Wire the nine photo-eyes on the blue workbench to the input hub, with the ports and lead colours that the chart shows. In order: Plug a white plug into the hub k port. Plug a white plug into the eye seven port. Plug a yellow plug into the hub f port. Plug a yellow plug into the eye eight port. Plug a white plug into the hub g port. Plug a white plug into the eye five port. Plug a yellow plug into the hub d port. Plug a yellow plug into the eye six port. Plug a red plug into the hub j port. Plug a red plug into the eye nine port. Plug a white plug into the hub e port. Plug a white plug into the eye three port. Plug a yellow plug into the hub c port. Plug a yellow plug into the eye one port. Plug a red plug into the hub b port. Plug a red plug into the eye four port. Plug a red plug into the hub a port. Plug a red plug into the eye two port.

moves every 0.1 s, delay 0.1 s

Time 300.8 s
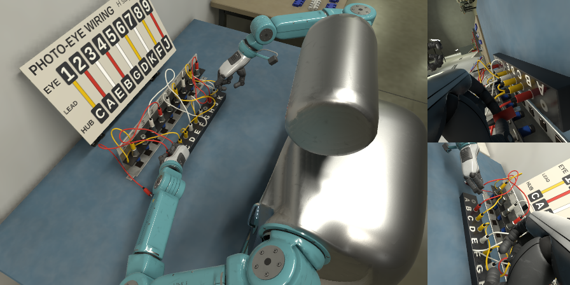C553 R516677440499600500406499466014t518527607i517567608m506544574e610626456 L463704393441549564429505430001t518465606i519443607m506454562e468668275

L497513504t502485492i503515491m500500499
L499507502t501489495i502512494
Lt501491496i502510495
hold
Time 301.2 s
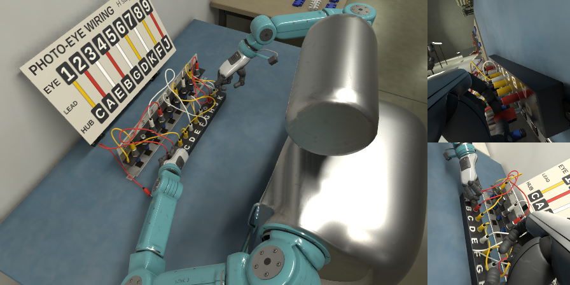C553 R516677440499600500406499466014t518527607i517567608m506544574e610626456 L462708394441549564428505430002t518466607i523444608m506454561e468669277

Lt502490495m500500501
hold
hold
L499501500503500501500
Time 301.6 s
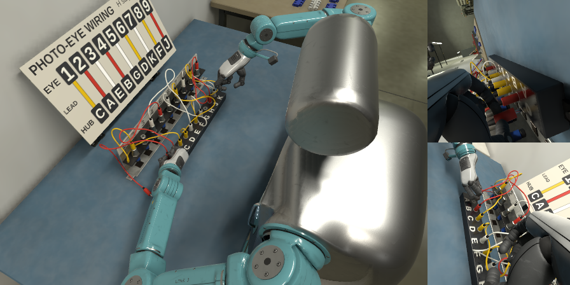C553 R516677440499600500406499466014t518527607i517567608m506544574e610626456 L462708394441549564428505430002t518466607i520444608m506454562e468669277

L499502500505500502500
L499504500505500503500
L500505501504500502500
L500506500503500501500
